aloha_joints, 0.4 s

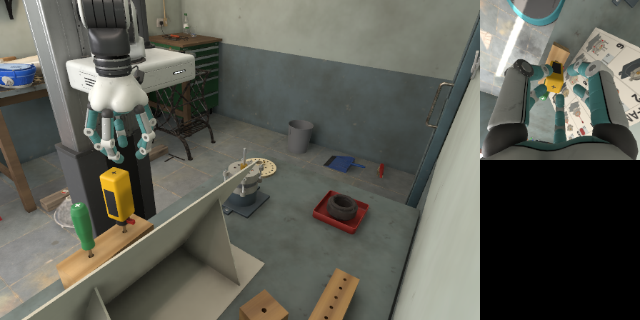R joints 37 10 129 -1 40 -10, 371 -240 1116, -1 0 -100, 89 -45 0, 50, tips 0 -33 147, 31 -10 147, 19 27 147, -20 27 147, -31 -10 147. Torso joints 844. Base. Camera 852 -571 1408, -46 73 -50, 83 55 4
[0.654, 0.180, 2.259, -0.012, 0.705, -0.178, 0.32, 0.000, -0.033, 0.147, 0.031, -0.010, 0.147, 0.019, 0.027, 0.147, -0.020, 0.027, 0.147, -0.031, -0.010, 0.147, 0.844, 0.000, 0.000, 0.000]

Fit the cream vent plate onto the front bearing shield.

[0.419, 0.106, 2.392, -0.009, 0.643, 0.092, 0.14, 0.000, -0.023, 0.144, 0.020, -0.007, 0.143, 0.012, 0.017, 0.143, -0.013, 0.018, 0.142, -0.020, -0.006, 0.143, 0.844, 0.000, 0.000, 0.000]
